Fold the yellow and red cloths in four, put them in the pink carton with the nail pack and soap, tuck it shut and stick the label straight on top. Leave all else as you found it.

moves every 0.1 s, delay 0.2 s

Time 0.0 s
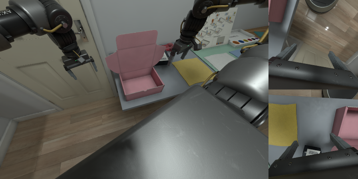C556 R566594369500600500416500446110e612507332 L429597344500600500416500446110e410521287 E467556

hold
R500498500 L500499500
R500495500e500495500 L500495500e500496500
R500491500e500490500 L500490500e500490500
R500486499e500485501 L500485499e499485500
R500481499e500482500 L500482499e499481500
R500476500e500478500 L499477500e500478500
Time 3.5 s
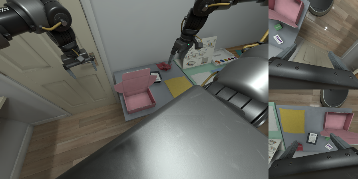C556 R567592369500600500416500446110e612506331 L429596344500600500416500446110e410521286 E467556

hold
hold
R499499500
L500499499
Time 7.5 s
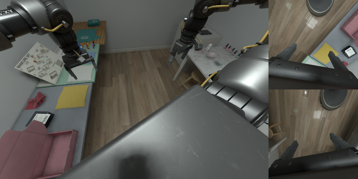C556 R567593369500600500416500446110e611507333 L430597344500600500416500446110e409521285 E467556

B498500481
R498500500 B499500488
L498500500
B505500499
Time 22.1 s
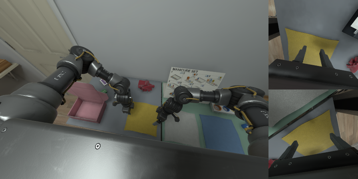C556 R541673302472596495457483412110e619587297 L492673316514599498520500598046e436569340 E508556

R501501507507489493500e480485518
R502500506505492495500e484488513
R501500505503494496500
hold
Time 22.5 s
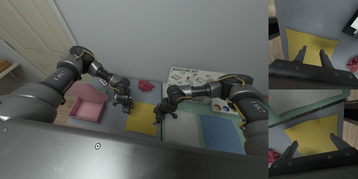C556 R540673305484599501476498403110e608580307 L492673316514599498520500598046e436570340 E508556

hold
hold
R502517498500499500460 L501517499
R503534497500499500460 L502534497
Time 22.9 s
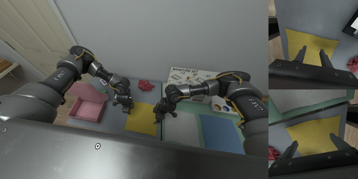C556 R540673306486599503480500402110e605578310 L492673316514599498520500598046e436569340 E508556

R505544497500499500460 L502544495499499500500
R505540498501500500460e500525488 L503540497500499500500e499538487
R503527498500500500469 L501527498e496528490
Le497513495
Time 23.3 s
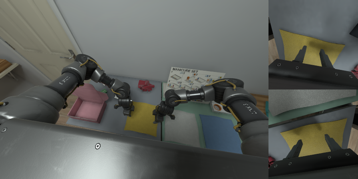C556 R541684305487599502481500402077e606586306 L492684315514599497519500598046e437578337 E508556

hold
R500499499
hold
R501502500 L500501500
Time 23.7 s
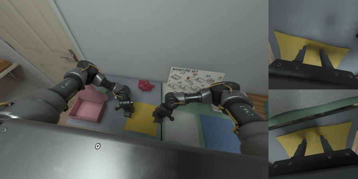C556 R542691305487599502481500402046e605590305 L493691314514599497519500598046e436586335 E508556

R500504500 L500504500
R500505500 L500506500
R499506500 L500506500
R500506500 L500506500
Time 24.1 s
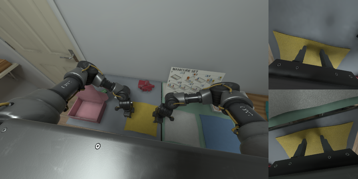C556 R542692305487599502481500402046e605590304 L493691314514599497519500598046e436586335 E508556

R500506500 L500506499
R500506500 L500506499
R499506500 L500506500
R500506500 L500506500
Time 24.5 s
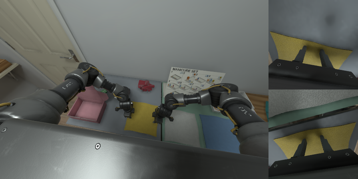C556 R542694305487599502481500402046e605592304 L493694314514599497519500598046e436588334 E508556

R500500500 L500499500
hold
hold
hold
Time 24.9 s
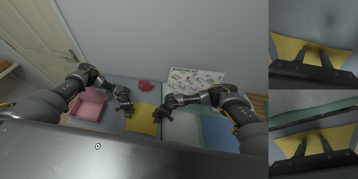C556 R542694305487599503482500402046e605592304 L493694315514599498519500598046e437588334 E508556

hold
hold
R500501500 L500501500
R500502500500500501490 L500502500500500500492
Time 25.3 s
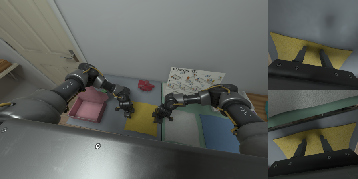C556 R542694305487599502481500402046e605592304 L493694314514599498519500598046e436588334 E508556

R500502500500500501490
R500502500500500500500
hold
R500502500500500500493 L500502500499500500490
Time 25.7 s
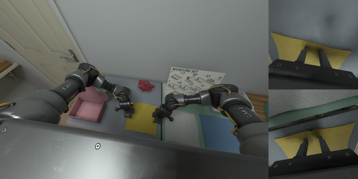C556 R542695305486599503481500402036e605593303 L493695314514599498519500598038e436588334 E508556

L500502500499500500490
hold
hold
R500502499500500500490 L500501501500500500493
R500502499500500500490
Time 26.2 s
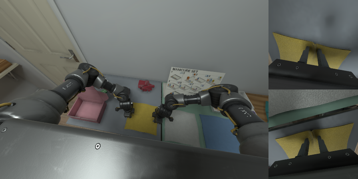C556 R542695305486599503481500402029e605593303 L493695314514599497519500598028e436588334 E508556

hold
hold
R500502500500500500493 L500501500500500500491
hold
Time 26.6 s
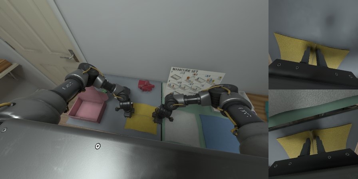C556 R542695305486599503481500402019e605593303 L493695315514599497519500598021e436588334 E508556

hold
hold
R501502500499500500493 L500502500500500500495
hold
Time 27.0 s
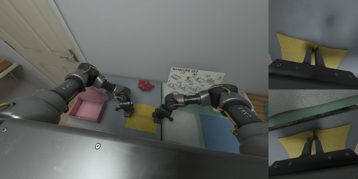C556 R542695305486599503481500402013e605593303 L493694315514599497519500598012e436588334 E508556

hold
hold
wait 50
R502481506 L501481505
R504460512501500499500 L502460511
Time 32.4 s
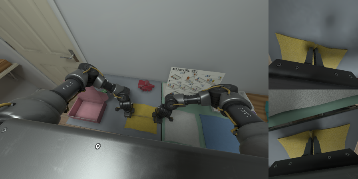C556 R542695305486599502481500402005e605593303 L493695315514599497519500598006e436588334 E508556

R504447517e506460516 L503447517500499500495e496458515
R503447517 L502448517e497456514
R503450517 L503450517
R503456514 L502456514
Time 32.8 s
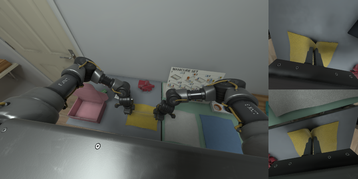C556 R543682309486599503481501402005e607584306 L493682318514599497519500598006e435579337 E508556

R501479502501500499500 L501478502502500500500
R498504487503500499500 L498503488503500499500
R496522475504500499500 L495522476504501499500
R494527471505500499500 L494527471505500499500
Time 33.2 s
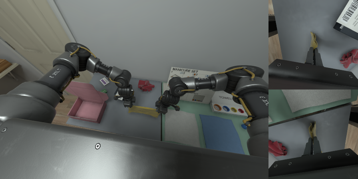C556 R544665314487599504481502402005e609571310 L494665323514599498518499598004e434566340 E508556

R494528468506500499500 L494528467506500499500e509530492
R494528466506500499500 L494527466506500499500e510530491
R494526465506500499500 L493526465506500499500
R494525465506499499500e485533489 L493525465506500499500
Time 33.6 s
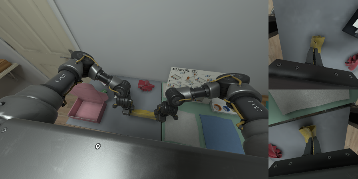C556 R542675303488599511481508402005e606582308 L492675312515599504518493598004e436576338 E508556

R493524464506500499500e484534488 L493525464507500499500e503544480
R493523464506500499519e483534486 L493523464507500499520e501545477
R493519466505500499500 L493519466506500499500e501541477
R495515471505500499500 L494514471505500499500e497537477
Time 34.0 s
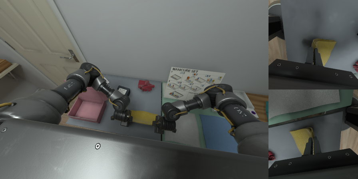C556 R539686289489598519482517403005e601596303 L490685298517598512518485597004e438591332 E508556

R497508481 L497508481e496526483
R498502490 L498503490
R499498496 L499498496
R499494497499500500500 L499494497499500500500
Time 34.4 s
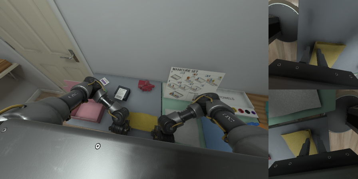C556 R537692278491596525482523404024e595606299 L487691287518597519518478596024e437605324 E508556

R499478496493500501500 L501477497494500501500e511483511
R499463496488500502500 L500463496489500502500e516467521
R500469498490500501500 L499469497490500503500
R501487499 L498487499495500502500
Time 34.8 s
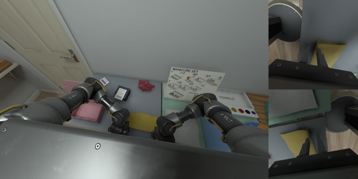C556 R537688275490597522482520404024e593606300 L487688285518597516518481597024e439604324 E508556

hold
hold
hold
R503486518500508502512e508476512
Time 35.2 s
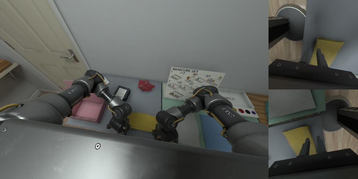C556 R537680275489598513482511402024e591599305 L487680284516598507518490598024e442596329 E508556

R506472537500515504500e517457518
R507465548500520505500e525450516
R505468549500520505500
R502473550500520505500
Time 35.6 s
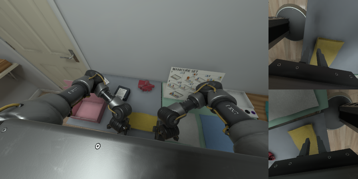C556 R538675282488598515472511405026e594591309 L487680284516598507518490598024e442597329 E508556

R499478552501520505500 L502499500500503500520
R496484553502520504500 L512498506501517502500
R493488555503520504500 L522496512501533504500
R492491556503520504500e496488505 L528495515502542505500
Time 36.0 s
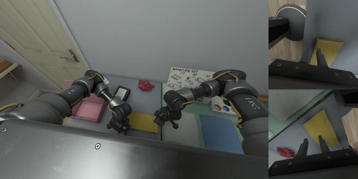C556 R539664302486597519446508416036e603577312 L487680284516599507520490598024e442597329 E508556

R492493558503520504500e493490506 L529494516502545505500
R491493558504520504500e489492507 L529494515502545505500
R490494557504520504500e486495507 L528494515502545505500
R490493557504520504500e483497507 L528495515502544505500
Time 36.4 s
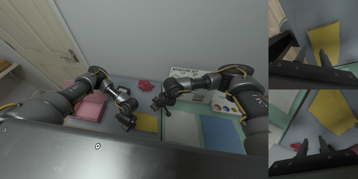C556 R536660321487596525426507433036e602571313 L496678289513599503560490580044e450590331 E508556

R490493558504520504500e481496508 L529494516502545505500
R491493558503521504500 L529494517502545505500
R491493558503521504500 L527494516502542505500e535477495
R491494558504520504500 L517497510501528503500
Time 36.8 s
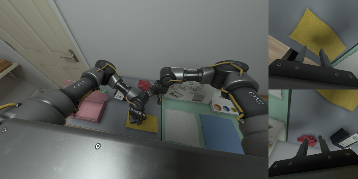C556 R532657347490594533409505459036e596569316 L509676296505600499597495522044e463582332 E508556

R491494553504518504500
R494496534503512502500 L500500500500502500500
R496498513 L499499500
R499500501501501500500
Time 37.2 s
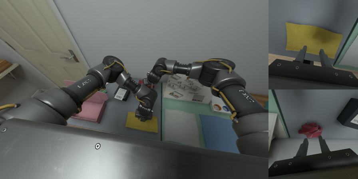C556 R528655371495592539401500486036e584570319 L516675300500600500598500481044e472576331 E508556

R501500499
hold
hold
hold
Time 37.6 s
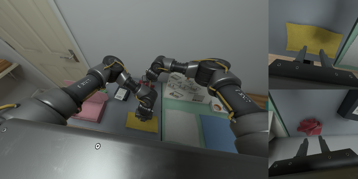C556 R528655374496591541400500491036e582570320 L516675300500600500598500481044e472576331 E508556

hold
R499500500
hold
hold
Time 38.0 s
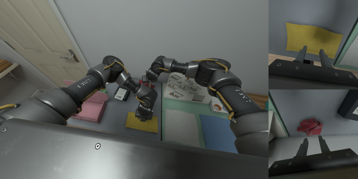C556 R528655374496591541400500491036e582570320 L516675300500600500598500481044e472576331 E508556

hold
hold
L500515500500499500500
L500531500500498500500
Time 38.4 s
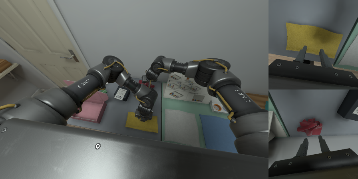C556 R528655374496591541400500491036e582570320 L516675300500600500598500481044e472576331 E508556

L500539500500497500500e494536489
L500537501501497500500e493536488
L499524500
hold
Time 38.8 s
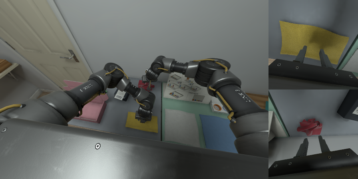C556 R528655374496591541400500491036e582570320 L516686300500600500599500484044e471584328 E508556

hold
hold
hold
hold
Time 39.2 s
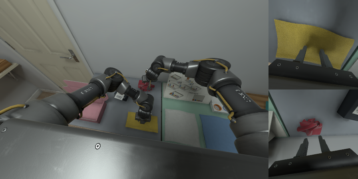C556 R528654374496591541400500491036e582570320 L516690300500600500599500485044e470589326 E508556

L500502500
L500505500
L500506500
L500506500
L500506500
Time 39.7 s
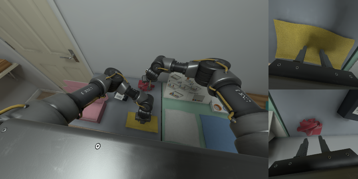C556 R528654374496591541400500491036e582570320 L516691300500600500599500485044e470590326 E508556

L500506500
L500506500
L500506500
L500499500
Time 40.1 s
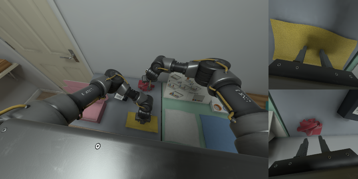C556 R528654374496591541400500491036e582570320 L516693300500600500599500485044e470592325 E508556

L500499500
hold
hold
hold
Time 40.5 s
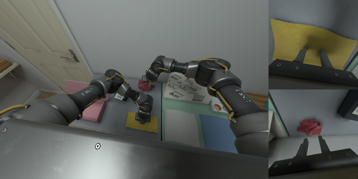C556 R528654374496591541400500491036e582570320 L516693300500600501599500485044e470592325 E508556

hold
L500502500
L500503500500500500492
hold
